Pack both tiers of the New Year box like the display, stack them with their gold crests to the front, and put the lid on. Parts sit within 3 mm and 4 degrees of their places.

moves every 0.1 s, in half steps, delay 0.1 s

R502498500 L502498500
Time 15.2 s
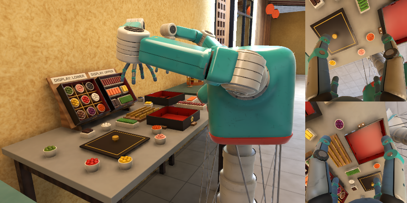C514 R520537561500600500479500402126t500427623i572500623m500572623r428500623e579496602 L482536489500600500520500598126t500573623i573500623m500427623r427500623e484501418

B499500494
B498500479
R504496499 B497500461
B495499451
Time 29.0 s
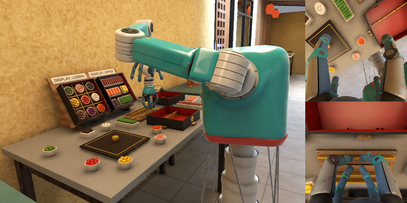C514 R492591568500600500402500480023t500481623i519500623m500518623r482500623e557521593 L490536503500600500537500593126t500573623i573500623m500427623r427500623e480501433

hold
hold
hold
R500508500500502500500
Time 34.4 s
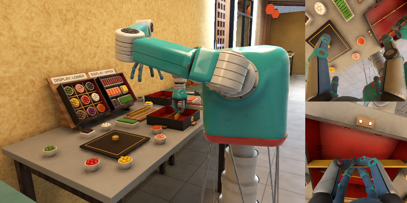C514 R532590536499600499407499463003t500492622i508500622m500509621r491500621e567519597 L490536503500600500537500593126t500573623i573500623m500427623r427500623e480501433

R502506498500522500500
R502510500500512500500
R502512500e498506500
R502516500e495504497
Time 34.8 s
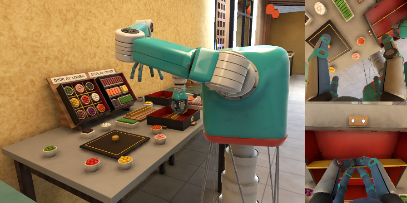C514 R532592536500600499402499479003t500492622i508500622m500509621r491500621e567520597 L490536503500600500537500593126t500573623i573500623m500427623r427500623e480501433

R502520500
R502522500
R504520501
R504516501
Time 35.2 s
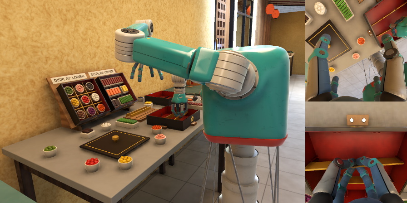C514 R532596536500600499402500480003t500492622i508500622m500509621r491500621e566522597 L490536503500600500537500593126t500573623i573500623m500427623r427500623e480501433

R502510500
hold
R502498500
hold
Rt500508495i489499494m500489494r511499494
Rt500503498i496500498m500496498r504500498
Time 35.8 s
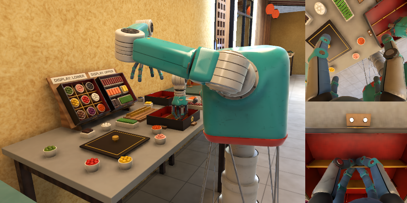C514 R532599536500600499402499480003t500492622i508500622m500509621r491500621e566524597 L490536503500600500537500593126t500573623i573500623m500427623r427500623e480501433

Rt500499500i501500500m500501500r499500500
Rt500498500i502500500m500502500r498500500
Rt500497500i503500500m500503500r497500500
Rt500496500i504500500m500504500r496500500
Rt500492500i508500500m500507500r493500500
